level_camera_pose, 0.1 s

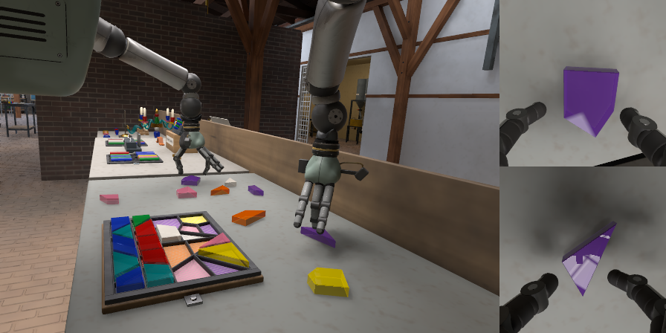R 173 249 705, -1 100 -4, -41 -4 -91, 48, tips 0 -34 145, 23 95 135, 0 32 146, -23 102 129. L -197 251 1158, 6 100 -1, -100 6 8, 73, tips 0 47 145, 23 -101 131, 0 -44 147, -23 -102 129. Base. Camera 298, 1 19 98, 100 -5 0
R543562426499600496459496409048t500500500i500500500m500500500r500500500 L451563540506600499400506508073t500500500i500500500m500500500r500500500 B500500500

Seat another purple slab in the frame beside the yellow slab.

R543562426498600496459496409048i500504496m500499500r500499501 L450566539505600500400505505073i500498498r500500501
